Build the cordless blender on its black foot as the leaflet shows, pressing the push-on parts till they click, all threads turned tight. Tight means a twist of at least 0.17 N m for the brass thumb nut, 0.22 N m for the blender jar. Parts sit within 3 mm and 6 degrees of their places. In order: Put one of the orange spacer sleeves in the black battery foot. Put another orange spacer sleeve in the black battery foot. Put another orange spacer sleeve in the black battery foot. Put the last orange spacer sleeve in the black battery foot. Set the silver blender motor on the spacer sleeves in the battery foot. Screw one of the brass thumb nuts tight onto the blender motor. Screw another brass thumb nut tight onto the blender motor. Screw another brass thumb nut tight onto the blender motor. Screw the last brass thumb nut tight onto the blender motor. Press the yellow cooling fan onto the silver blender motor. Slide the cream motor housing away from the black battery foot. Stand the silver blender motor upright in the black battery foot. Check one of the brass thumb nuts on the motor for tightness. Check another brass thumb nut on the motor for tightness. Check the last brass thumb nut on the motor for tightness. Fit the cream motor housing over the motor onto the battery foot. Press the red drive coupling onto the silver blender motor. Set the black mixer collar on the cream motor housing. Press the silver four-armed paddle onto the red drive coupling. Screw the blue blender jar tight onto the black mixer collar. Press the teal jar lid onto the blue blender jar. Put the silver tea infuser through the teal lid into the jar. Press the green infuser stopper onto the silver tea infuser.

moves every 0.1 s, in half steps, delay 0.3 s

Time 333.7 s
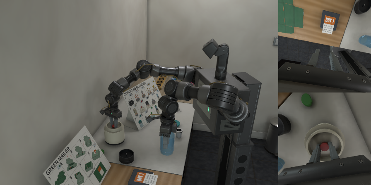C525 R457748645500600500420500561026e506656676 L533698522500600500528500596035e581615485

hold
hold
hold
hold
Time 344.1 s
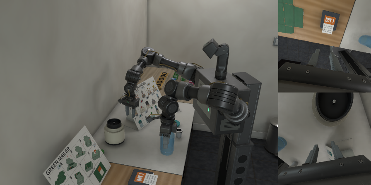C525 R487736662499600500419499558040e515643711 L533698522500600500528500596035e581615485

R598550554500496498500
R589546550 L500500500
R578542543
R562534533
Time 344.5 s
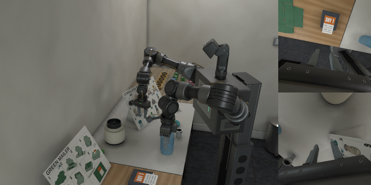C525 R507745673500600500418500557040e520648726 L533698522500600500528500596035e581615484

R549526526500498500500
R527514515
hold
hold
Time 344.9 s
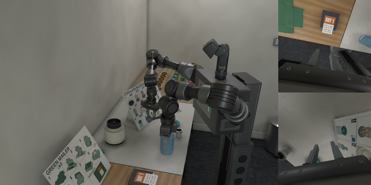C525 R522753682500600500417500556040e525655735 L533698523500600500528500596035e581615485

R500500500
hold
B496500499
B487500498
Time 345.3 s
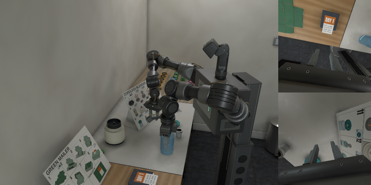C525 R526755684500600500417500555040e526657737 L533698523500600500528500596035e581615485

B479500496
B480500496
hold
hold
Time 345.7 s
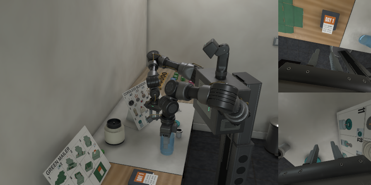C525 R527755684500600500417500555040e528657738 L534698523500600500528500596035e582615485

hold
hold
hold
hold
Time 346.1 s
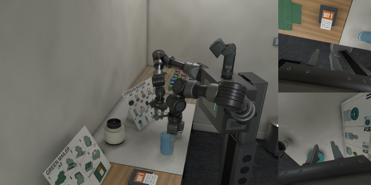C525 R535754686499600500417499556040e534657739 L541697525499600499529501596035e587615486

hold
hold
hold
hold
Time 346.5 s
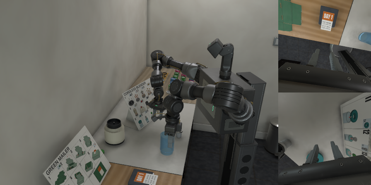C525 R533755686500600500417500556040e534657739 L540698525500600500529500596035e586615486

hold
R494478509
R486462523
R486480552500498500500
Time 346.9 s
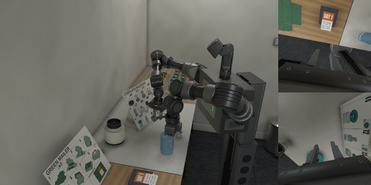C525 R533755686500600500417500556040e534657739 L539698524500600500529500596035e586615486

R499518580
R526548599500498500500
R552556601500498500500
R572550602500496500500
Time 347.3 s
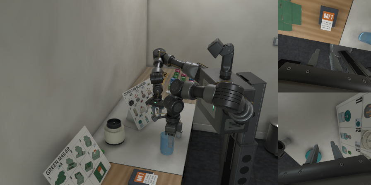C525 R531750690500600500417500556040e538654744 L539698524500600500529500596035e586615486

R581538600
R586522598
R589510599500498500500
R591500600500496500500e683536552
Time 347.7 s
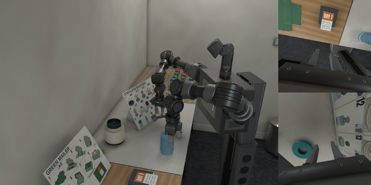C525 R539760709500600500416500554040e556664760 L539698525500600500529500596035e586615486

R594492598e685516534
R594486596502498500500e673482517
R591486594502498500500e656452500 Le500500502
R582490587e632446490
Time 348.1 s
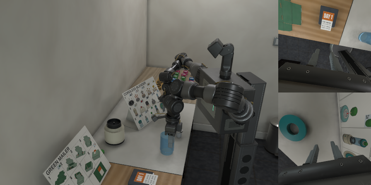C525 R558763730500600499415501552040e598672775 L539698525500600500529500596035e586615486

R570500576502498500500e602456485
R550516557e569478488
R533526535500498500500e535498492
R515524516
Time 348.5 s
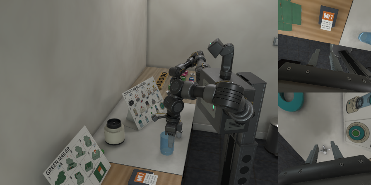C525 R573761746500600499414500551040e619666775 L540698525500600500529500596035e586615486

R503514505
hold
hold
hold
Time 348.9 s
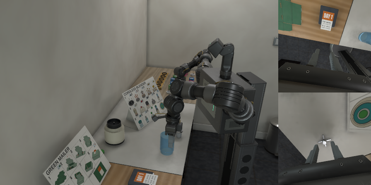C525 R580764754500600500414500550040e629664773 L540698525500600500529500596035e586615486

R500512500500496500500
R500526500500492500500
R502534500500492500500
R502534499500494500500
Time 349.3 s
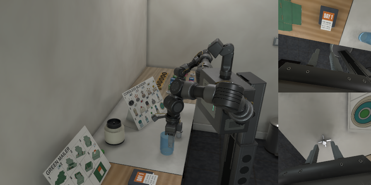C525 R580765754500600500414500550040e629664773 L540698525500600500529500596035e586615486

R500530500
R500524500
R500512500
hold
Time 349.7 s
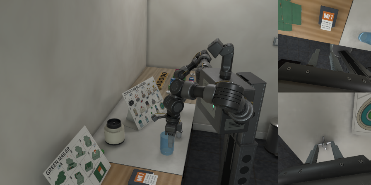C525 R580771754500600500411500546040e626665773 L539698525500600500529500596035e586615486

hold
R500500500500500500460
hold
hold
hold
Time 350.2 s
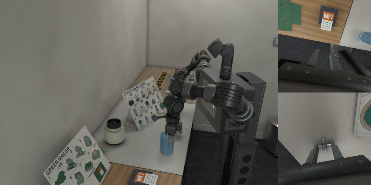C525 R580773754500600500411500546040e625666774 L540698525500600500529500596035e586615486

hold
hold
hold
hold
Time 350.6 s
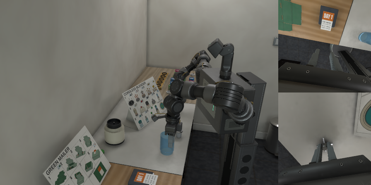C525 R580774754500600500411500546017e624666774 L539698525500600500529500596035e586615486

R495474495
R485450486e504494499
R459444466e472500504
R433456443
R411472425
R400478419
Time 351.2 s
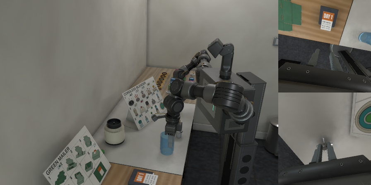C525 R578768753500600500411500546017e625665774 L539698525500600500529500596035e586615486

R399482414
R400478412
R404472411
R404464411
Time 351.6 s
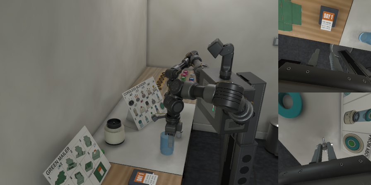C525 R562762739500600500411500546017e606667775 L539698525500600500529500596035e586615486

R408458412e363500453
R410454411e367476444 Le500498500
R414448412e376448435 Le502498500
R414444412e382426425
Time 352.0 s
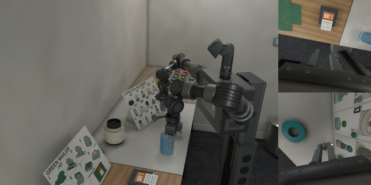C525 R543756722500600500411500546017e578671771 L540698525500600500529500596035e586615486

R416440412e396410420
R418442415e410410413
R416442414e421408407
R414444414e429420401
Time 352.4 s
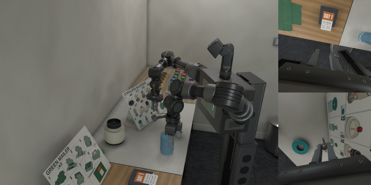C525 R527747705500600500411500546017e554663759 L539698525500600500529500596035e586614486

R414444414e437440403
R414446414
R406448418
R400456427
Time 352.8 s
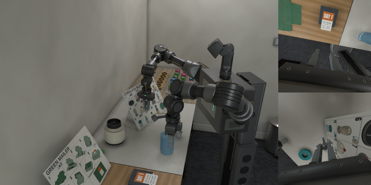C525 R511736689500600500411500546017e538646741 L539698525500600500529500596035e586614486

R389470441
R383484449
R382496443
R389504430
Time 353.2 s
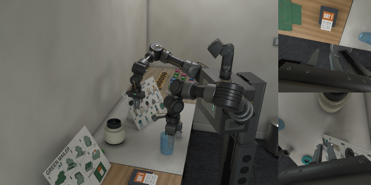C525 R492726673500600500411500546017e528639723 L540698525500600500529500596035e586614486

R401508415
R415512408
R432520414
R446530432
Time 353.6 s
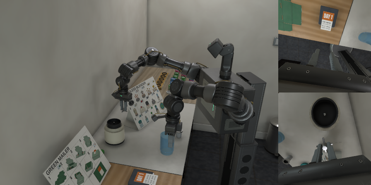C525 R471726662501600499411501546017e519641701 L539698525500600499529501596035e586614486

R466536461
R483534484
R494526499
R500516502
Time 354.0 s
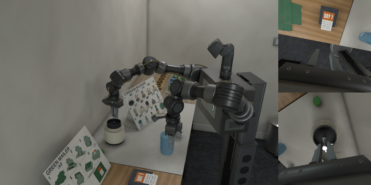C525 R458730646500600500411500546017e515648673 L539698524500600500529500596035e586614486

hold
R500502500
hold
hold
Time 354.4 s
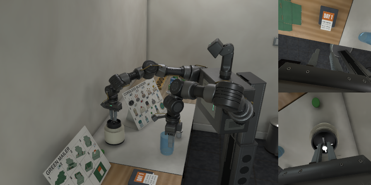C525 R457734645500600500411500546017e515653667 L539698525500600500529500596035e586614486

hold
R502500500
R500504498
R500508498
R500512498
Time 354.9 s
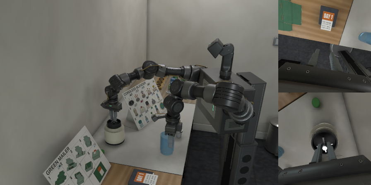C525 R457734645500600500411500546017e515653667 L539698525500600500529500596035e586614486

R500512500
R500512500
R500512500
R502514500
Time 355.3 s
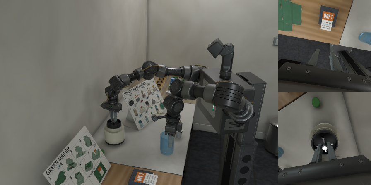C525 R457736644500600500411500546017e515654667 L539698524500600500529500596035e586614486

R502518500
R500500500
hold
hold
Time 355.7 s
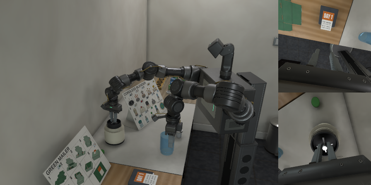C525 R457737645499600500411499546017e515655667 L540698525500600500529500596035e586614486

hold
hold
hold
hold
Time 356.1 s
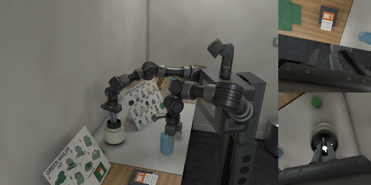C525 R457737644500600500411500546017e515655667 L539698525500600500529500596035e586614486

R500498500
hold
R502496500
R503498503
R503502503
R502510500
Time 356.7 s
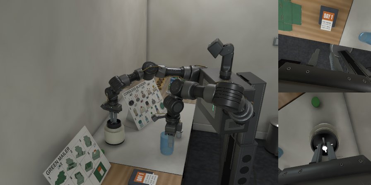C525 R457737644500600500411500546017e515655667 L539698525500600500529500596035e586614486

R500512498
R500514498
R500512500
R500514500
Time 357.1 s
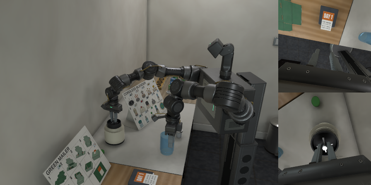C525 R457737645500600500411500546017e515655668 L540698525500600500529500596035e586614486

R500512502
R500512500
R500500500
hold
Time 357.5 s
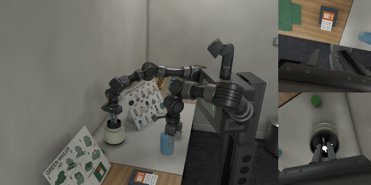C525 R457740645500600500411500546017e514656668 L539698524500600500529500596035e586614486

hold
hold
hold
hold
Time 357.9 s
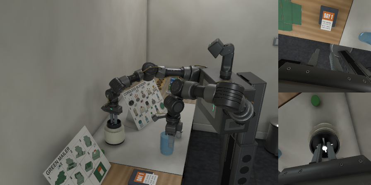C525 R457740645500600500411500546017e514657668 L540698525500600500529500596035e586614486

hold
R502506500
R502510500
R502516500
R502520500
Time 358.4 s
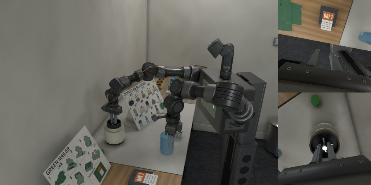C525 R457740645500600500411500546017e514657668 L539698525500600500529500596035e586614486

R502526500
R500530500
R500534500
R500540502
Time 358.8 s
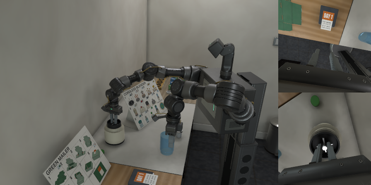C525 R457740645499600500411499546017e514657668 L540698524500600500529500596035e586614486

R502542500
R502546500
R502548500
R494506501500500500500
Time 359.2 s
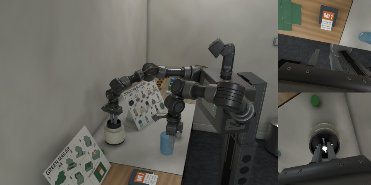C525 R457741645499600500411499546017e514657668 L540698524500600500529500596035e586614486

hold
hold
hold
hold
